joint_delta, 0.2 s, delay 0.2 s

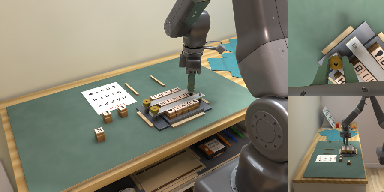R joints 7 39 99 0 42 119, 484 -121 64, 0 0 -100, -80 59 0, 25. Torso joints 482. Base. Camera -143 423 528, 74 -42 -52, -51 -86 -3

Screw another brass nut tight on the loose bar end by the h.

R501499500502499511511 B500500500
